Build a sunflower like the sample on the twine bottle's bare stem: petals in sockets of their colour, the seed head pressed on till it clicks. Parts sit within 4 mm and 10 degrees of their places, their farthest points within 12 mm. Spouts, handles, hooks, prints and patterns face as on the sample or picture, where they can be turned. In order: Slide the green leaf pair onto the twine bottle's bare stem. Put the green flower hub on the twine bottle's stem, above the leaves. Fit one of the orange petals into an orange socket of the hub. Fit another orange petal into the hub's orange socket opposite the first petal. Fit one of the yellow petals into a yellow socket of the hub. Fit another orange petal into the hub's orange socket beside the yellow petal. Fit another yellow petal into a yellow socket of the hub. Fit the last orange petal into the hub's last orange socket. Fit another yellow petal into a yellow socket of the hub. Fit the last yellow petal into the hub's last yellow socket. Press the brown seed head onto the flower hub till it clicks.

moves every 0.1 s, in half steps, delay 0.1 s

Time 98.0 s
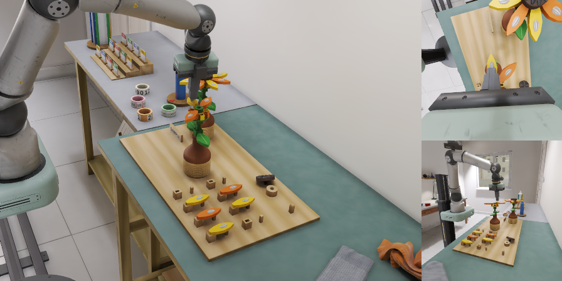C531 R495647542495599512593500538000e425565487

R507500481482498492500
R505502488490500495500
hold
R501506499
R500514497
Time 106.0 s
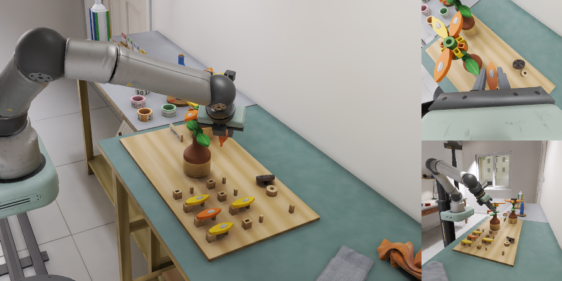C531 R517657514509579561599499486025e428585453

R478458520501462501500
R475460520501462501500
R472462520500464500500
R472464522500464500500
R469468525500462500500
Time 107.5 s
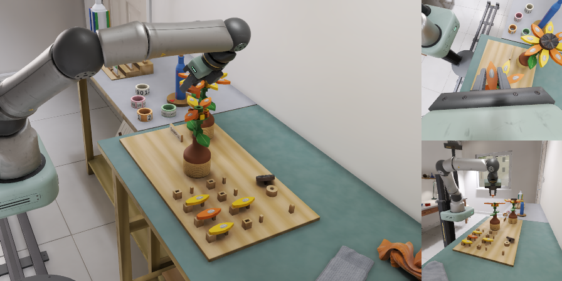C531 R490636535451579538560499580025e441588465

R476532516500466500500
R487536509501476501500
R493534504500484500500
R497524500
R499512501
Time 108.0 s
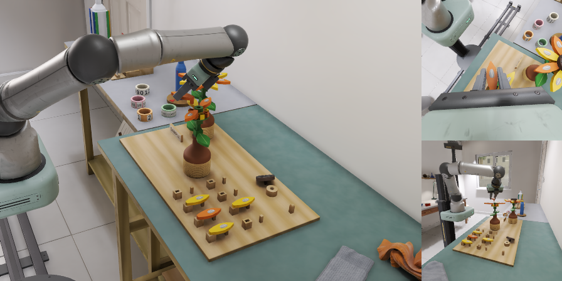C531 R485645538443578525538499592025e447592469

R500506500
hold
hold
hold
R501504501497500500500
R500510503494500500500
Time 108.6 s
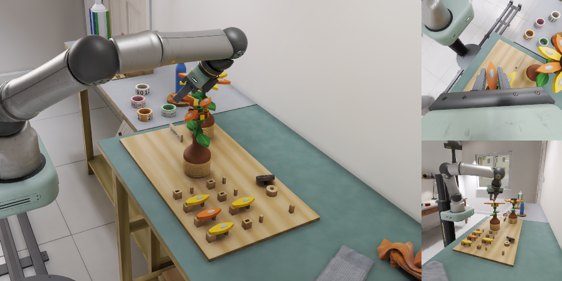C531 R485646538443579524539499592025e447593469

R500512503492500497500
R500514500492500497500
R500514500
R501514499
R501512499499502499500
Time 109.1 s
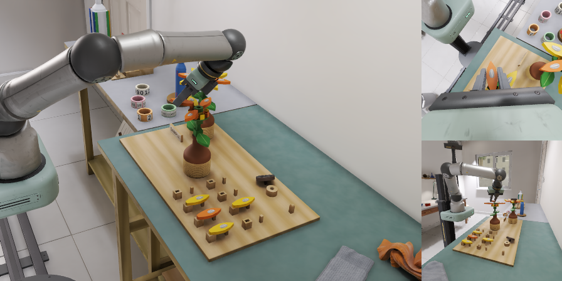C531 R485650539444581520539504592025e448592471

R500510500
R500508500500500500500
hold
hold
hold
R500500500
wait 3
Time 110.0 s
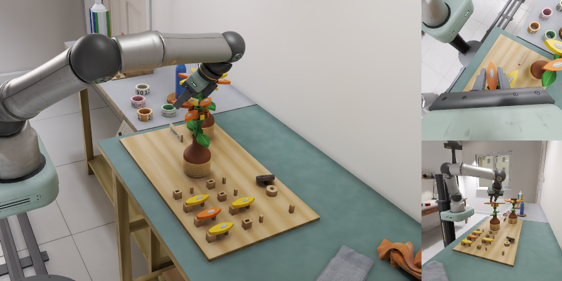C531 R485651538445581520539504592025e448592470

R500500500500500500510
R500500500500500500505
hold
hold
R500498500
R500490500
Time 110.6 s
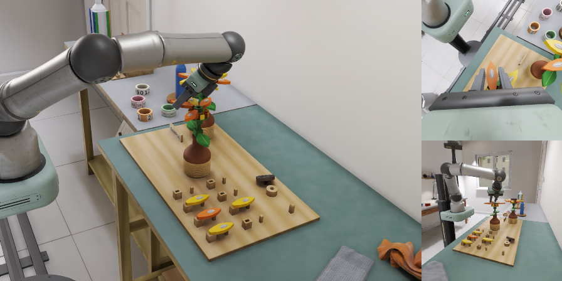C531 R485651538445581520539504592030e448592470

R500484500499500499500
R501486499496500493500
R504492499493498483500
R506494498490498474500
R507494496486498469500
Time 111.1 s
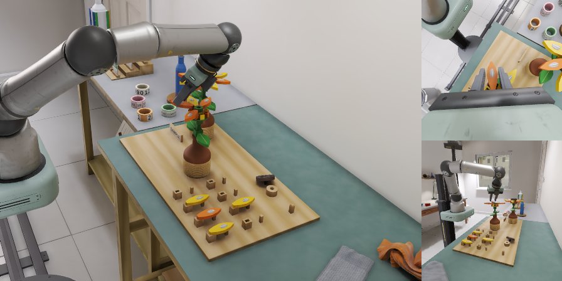C531 R486648538453587516539504592030e445589471

R512496495485498468500
R514496495486498467471
R517498493486498467500
R517500493486498467500
R517500495486498467500
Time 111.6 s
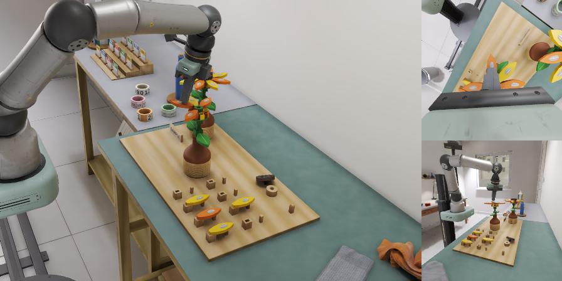C531 R490647536481598503538505592000e435577474

R516500494488498471500
R516500494491498478500
R512504495495498486500
R506512498
R501518499
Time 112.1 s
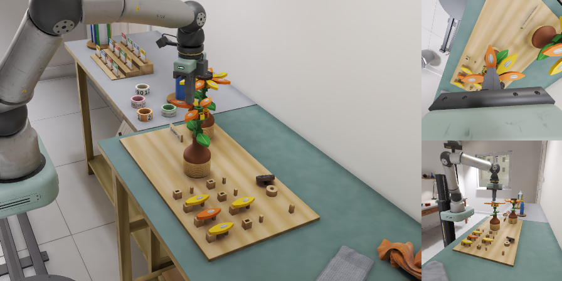C531 R494648535502600494538504593000e428570478

R500518500
R500516500
R500514500
hold
hold
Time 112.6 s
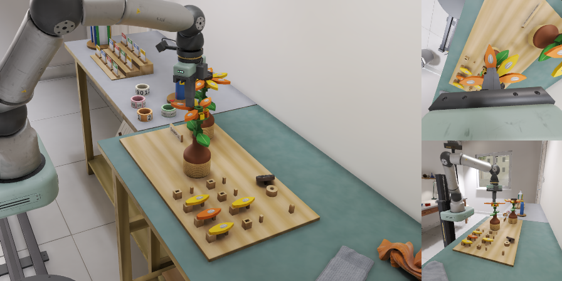C531 R494650535503600495538504593000e429571478

R500498500
R500484500e499500499
R499466499500506500500e490494498
R498458494502512496540
R498464486505520493500
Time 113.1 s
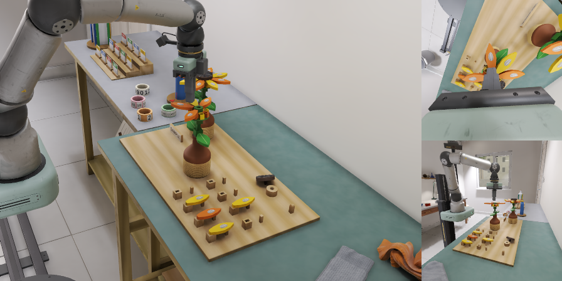C531 R494645535503600495540504591000e427570477

R496472474507528493500
R494482466509532492500
R494492460508534491500
R495498459509534492500
R495500459510534494500
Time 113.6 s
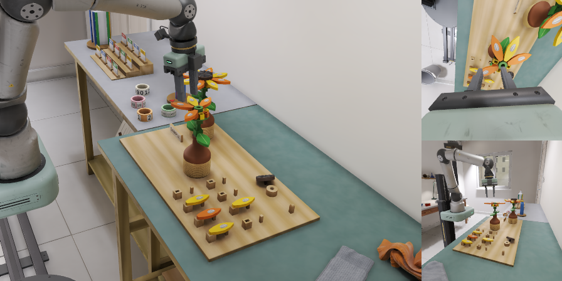C531 R492640526510599500564494576040e415564476

R494502457510536494500
R495506459510536491500
R497510460512534492500
R497512460513534494500
R500516460513534494500
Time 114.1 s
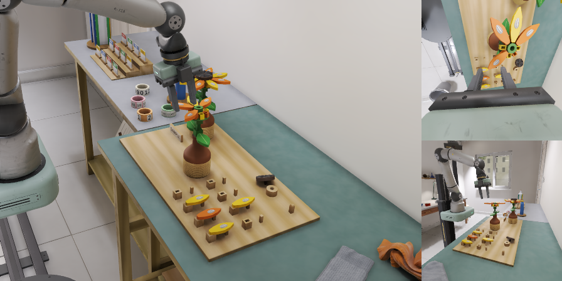C531 R491642515518598506585481550040e402559475

R499518463513532494500
R501522465513532494500
R501524465514534495500
R502526466516534497500
R505528469516534497500
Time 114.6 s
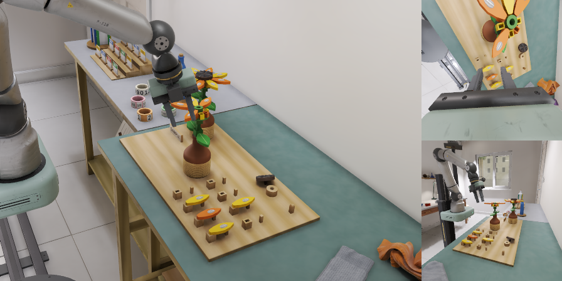C531 R491647505527596512594472517040e395558474

R506532471516532497500
R507534475516532497500
R506536476516532497500
R507534478517532495500
R508536479519532497500
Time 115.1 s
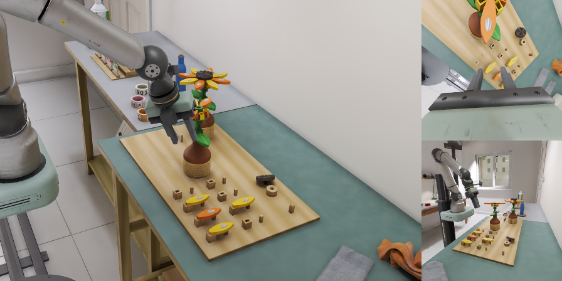C531 R493657498534592517593469483040e395559471

R510538481520532498500
R508538485520530498500
R507538483518530500500
R508538485518530500500
R511540488520530498500
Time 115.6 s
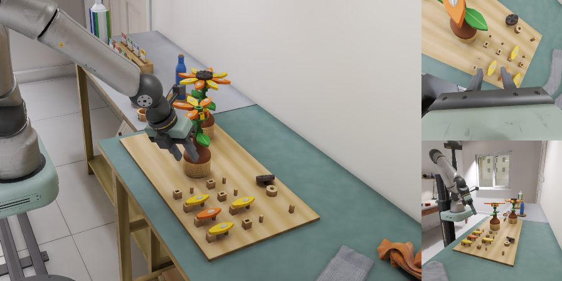C531 R495667493541588522583474450040e398562466

R511540488521530500500
R510540491523530501500
R510540491523530501500
R510540491521528500500
R512540495521528500500
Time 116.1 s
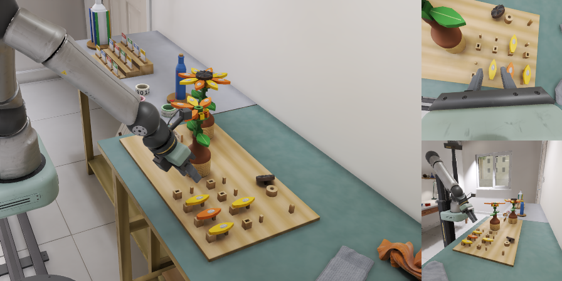C531 R498678490548583528565487425040e404568459

R513540499523526501500
R513536502517518501500
R511530504510512499500
R507520505
R504510502
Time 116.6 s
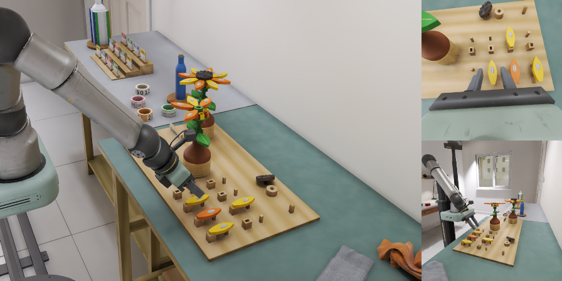C531 R501688490554579531550500413040e411576451

R503504500
hold
hold
hold
R503508503
R507518505
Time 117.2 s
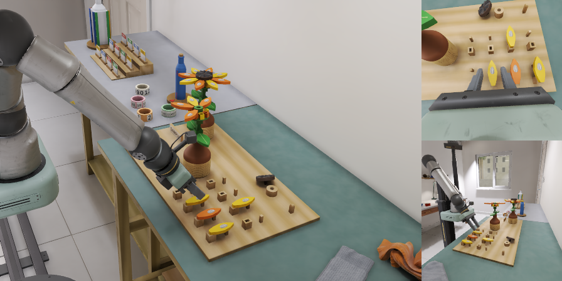C531 R502689490554579531550500413040e412577451

R510526505
R511530504
R510524505
R505516503
R503506503
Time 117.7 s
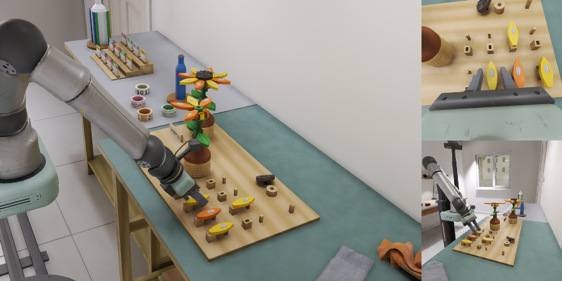C531 R504695491554579531550500413040e418581450

hold
R500500500
R499500499500500500460
hold
hold
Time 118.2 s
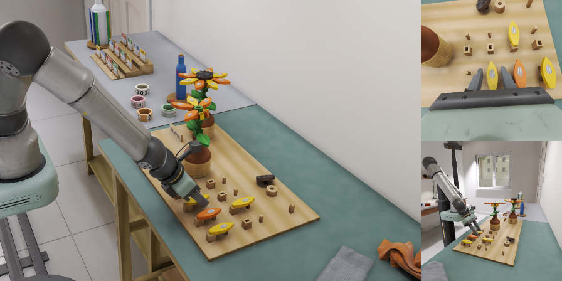C531 R504696492554579531550500413035e419581450

hold
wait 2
R500490500
R500476500
R501458501
R505444506
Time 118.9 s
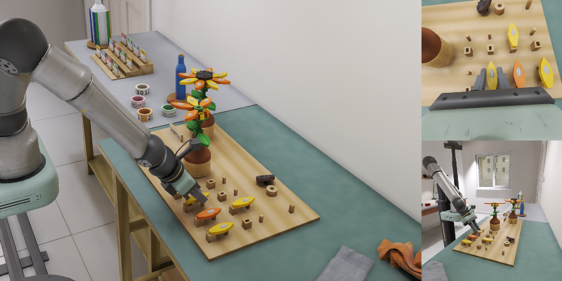C531 R504694491554579530550499413025e417580451

R513426512500502500500
R521412521500504500500
R527404530500506500500
R526406538500506500500
R524410551500504500500
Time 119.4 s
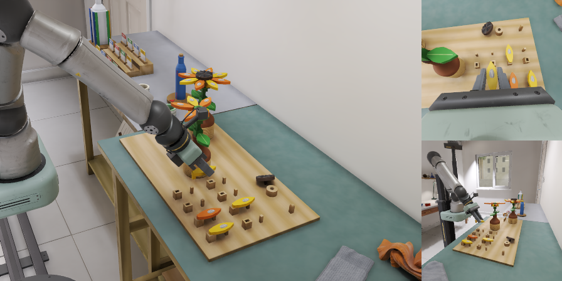C531 R509672496554579529547499412025e410568462

R520416559500504500500
R517424568501506499500
R514434579500506497500
R509446588499504499500
R506456594500504500500
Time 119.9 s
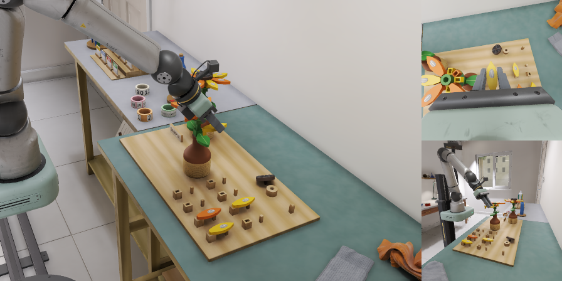C531 R514650513556578526543499410025e405558482

R500470591500506500500
R498480585
R498494564501504499500
R498508537
R497512518
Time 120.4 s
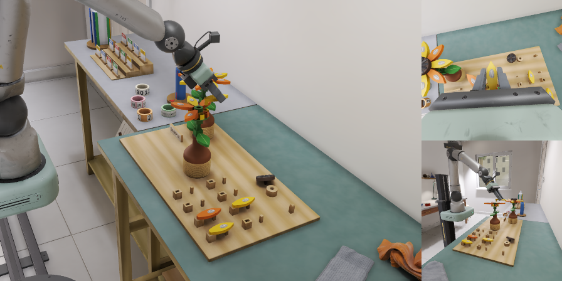C531 R514643536558578523539499408025e404555498

R500508506
R500504500
R500502500
hold
hold
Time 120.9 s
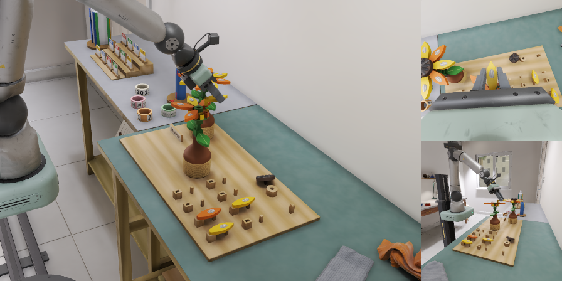C531 R514645538558578524538499408025e405555499

R500506500496500498500
R499510501493500498500
R499512501492502497500
R500512500492502497500
R500512500495500497500
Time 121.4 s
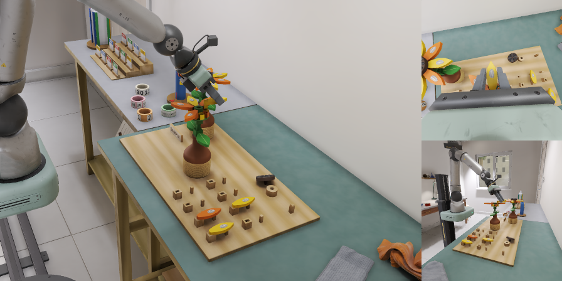C531 R514647539559578519538494408025e405555502

R499514499
R500514500
R500512500
hold
hold
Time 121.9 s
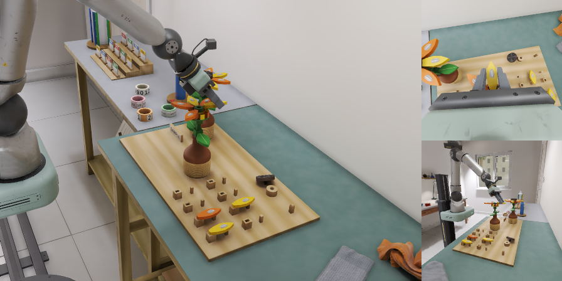C531 R514650538560578518538492408025e406555504

R500506500
hold
R500500500
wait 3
R500500500500500500510
R500500500500500500505
hold
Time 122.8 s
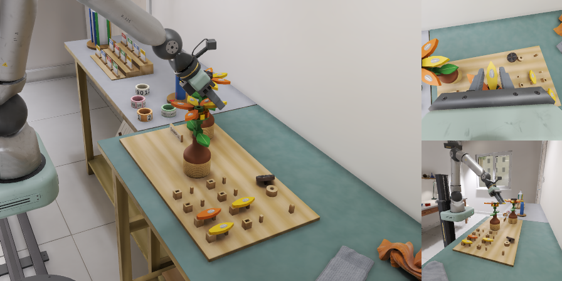C531 R514650538560578518538492408033e406555503

R500494500
R500488500
R499488499498500507500
R496492498493500514500
R496494498489502523500
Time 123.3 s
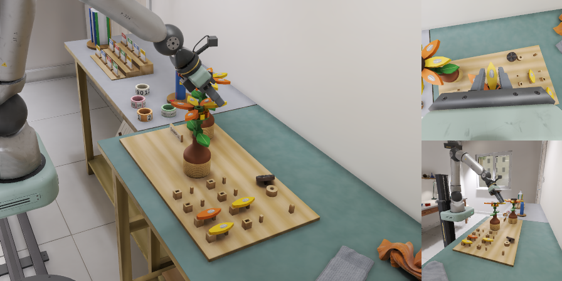C531 R514648538557580517538492408030e406555503

R493494498487502530500
R490496495485502535500
R486496493486502536471
R485498495486502536500
R483500493485502535500
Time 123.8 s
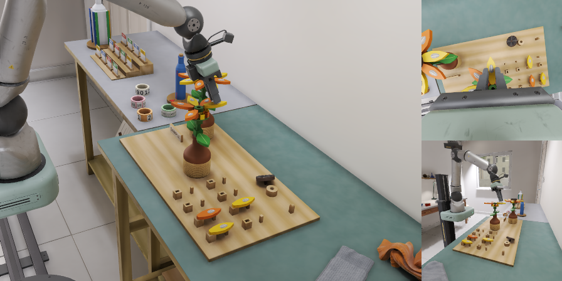C531 R511646537531595505539493408000e413557503

R483502493485504535500
R483502493487504533500
R483502493490502528500
R485502495493502519500
R492508497
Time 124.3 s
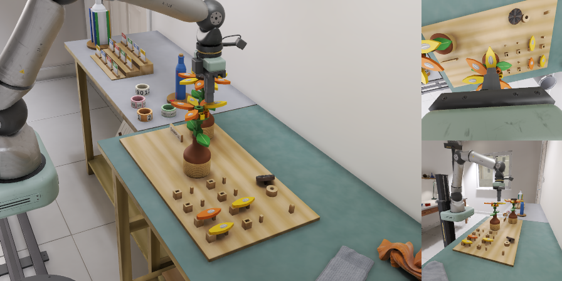C531 R506646536502600494539493408000e424563505

R499518499498500504500
R499522499
R501522499500500500500
R500520500
R500516500
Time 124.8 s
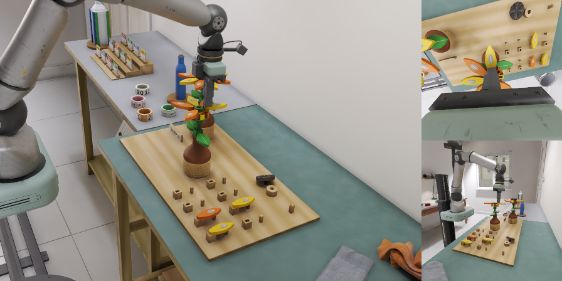C531 R506650535500600493539493408000e427564505

hold
hold
R500496500
R500482497500500500540
R507474475503498495500
R515476447506498492500
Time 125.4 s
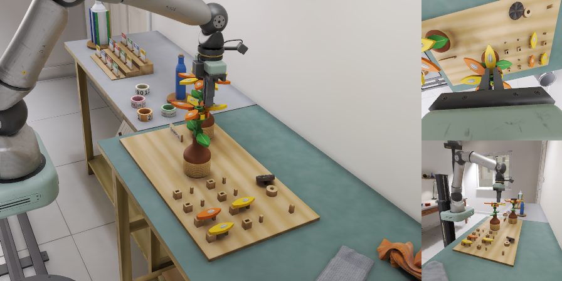C531 R506648534500600493539493408022e427564505

R520496420508498485500
R520516408511496479500e466486455
R517530402514494477500
R515540402514494477500
R507548408513494475500
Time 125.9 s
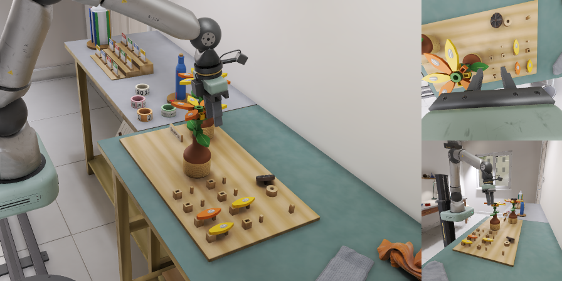C531 R511651511517599503541496409040e419561495

R501554414514494477500
R497562418514496477500
R494568420514496477500
R489572427514494477500
R487576431514492477500
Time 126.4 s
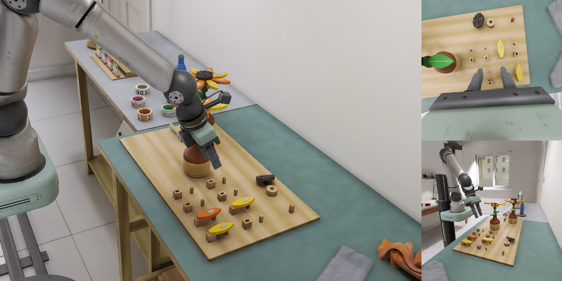C531 R510667488538591517545498411040e414562481

R489578443514494477500
R490572455514494480500
R499558477511496485500
R506542495508498488500
R508526503
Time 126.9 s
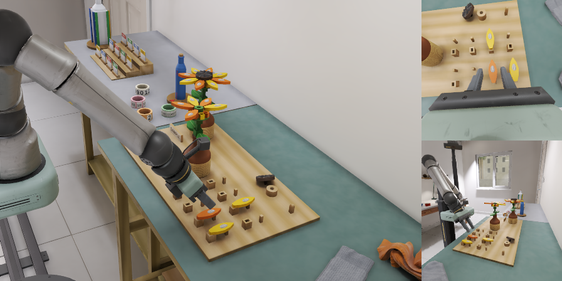C531 R508686476552580530549500413040e412576451

R504514502
hold
hold
hold
R504510502
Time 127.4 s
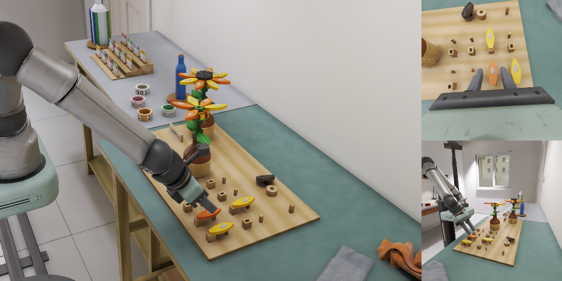C531 R509689477553579531550500413040e413581447

R507520505
R511528506500498500500
R511528506
R508524506
R504516504
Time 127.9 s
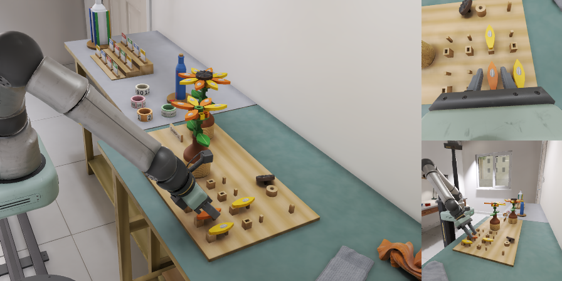C531 R512695478553579531551500414040e417584445

R503508500
hold
R500500500
R500500503500500500460
hold
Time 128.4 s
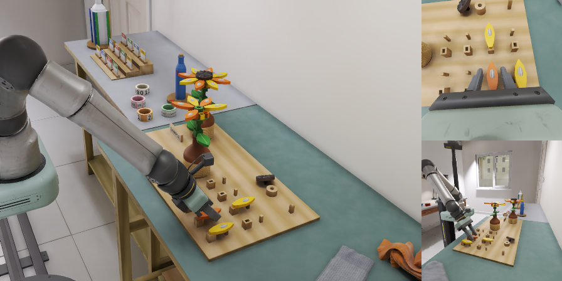C531 R512696478553579531550500414040e419586445

R500500500
hold
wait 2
R500488500
R500474500500502500500
R503456503500506500500
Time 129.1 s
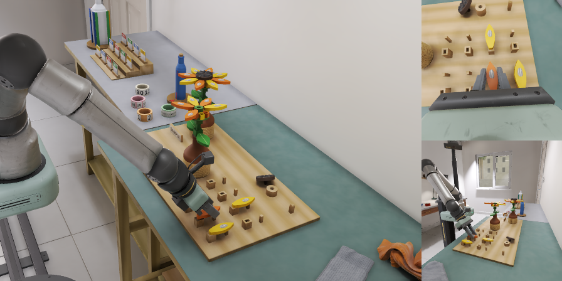C531 R512694479553579531550500414024e418585445

R505442509500510500500
R513428523500520500500
R519420539500530500500
R521420548499536501500
R520424549499536501500
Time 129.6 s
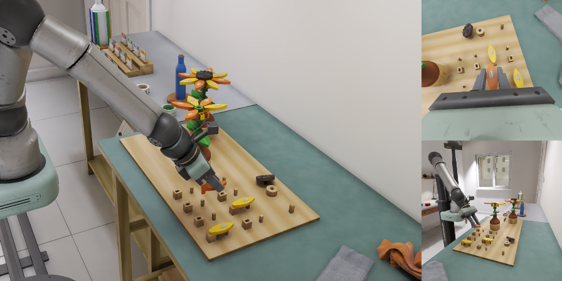C531 R515676485558579520533500406024e415571461

R514436546500532500500
R509448540499526499500
R506456534499522499500e485476585
R505460536500520500500e486482574
R504464534500520500500e484486573
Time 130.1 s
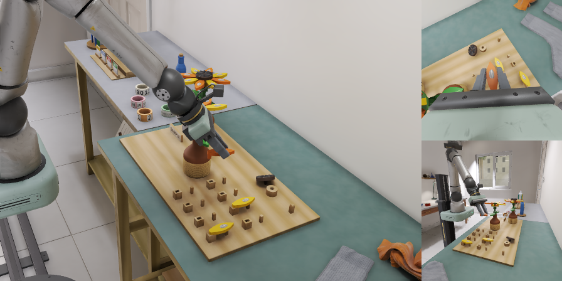C531 R518661496562579504507499400024e412558493

R503464540500520500500e483490568
R502466538500520500500e484492560
R499466541500522500500e481494554
R494466551500526500500e480496550
R492464558500528500500e480498541
